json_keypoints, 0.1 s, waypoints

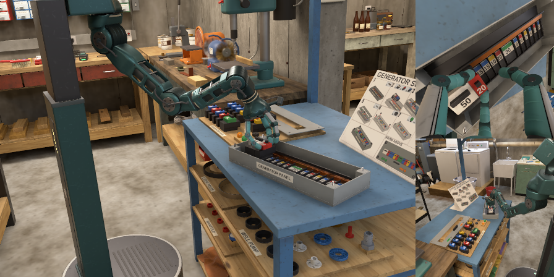R 456 -470 82, 7 -47 -88, -78 -57 25, 52, tips 0 -31 153, 34 20 153, -28 16 154. Base. Camera -309 -1545 576, 42 84 -34, 88 -47 -6
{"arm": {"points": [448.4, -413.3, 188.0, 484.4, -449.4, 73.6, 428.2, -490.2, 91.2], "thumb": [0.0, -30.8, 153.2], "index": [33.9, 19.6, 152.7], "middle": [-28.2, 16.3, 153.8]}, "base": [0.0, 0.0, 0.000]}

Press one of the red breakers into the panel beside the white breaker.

{"arm": {"points": [448.7, -412.6, 189.3, 479.7, -453.1, 77.0, 434.7, -485.0, 90.5], "thumb": [0.0, -28.1, 151.6], "index": [33.7, 19.7, 152.8], "middle": [-25.0, 14.4, 151.6]}}
